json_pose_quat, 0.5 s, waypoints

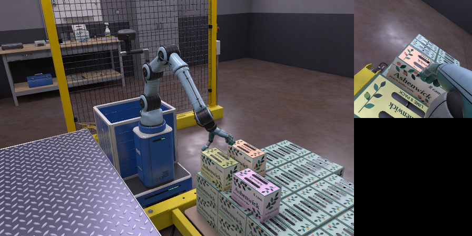R 821 148 682, -7 -6 -100, -5 100 -6, 114, tips 18 -38 129, 25 149 131, 5 149 132, -15 150 127, -35 145 103. Camera 2004 -750 1485, -81 44 -38, 49 87 -4
{"arm": {"position": [0.821, 0.148, 0.682], "rotation": [0.035, 0.022, -0.999, 0.031], "gripper": 0.114, "thumb": [0.018, -0.038, 0.129], "index": [0.025, 0.149, 0.131], "middle": [0.005, 0.149, 0.132], "ring": [-0.015, 0.150, 0.127], "little": [-0.035, 0.145, 0.103]}}

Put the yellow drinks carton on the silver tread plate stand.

{"arm": {"position": [0.821, 0.156, 0.601], "rotation": [0.032, 0.027, -0.999, 0.029], "thumb": [0.018, -0.038, 0.130], "index": [0.025, 0.150, 0.131], "middle": [0.005, 0.150, 0.132], "little": [-0.035, 0.146, 0.103]}}
